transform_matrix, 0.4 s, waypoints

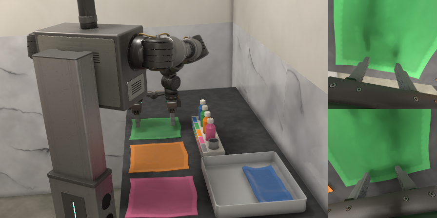R 550 -77 40, 0 0 -100, 90 43 0, 61. L 473 82 40, 0 0 -100, -90 -43 0, 61. Base. Camera -1106 -862 855, 83 42 -38, 43 -90 -5
right matrix: -0.432 0.902 0.000 0.550 0.902 0.432 0.001 -0.077 0.000 0.001 -1.000 0.040; gripper: 0.061
left matrix: 0.431 -0.902 -0.001 0.473 -0.902 -0.431 0.003 0.082 -0.003 -0.001 -1.000 0.040; gripper: 0.061
base: 0.000 0.000 0.000

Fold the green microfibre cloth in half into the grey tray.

right matrix: -0.440 0.898 0.000 0.550 0.898 0.440 0.001 -0.077 0.001 0.000 -1.000 0.016
left matrix: 0.431 -0.902 0.005 0.472 -0.902 -0.431 -0.003 0.080 0.005 -0.003 -1.000 0.015
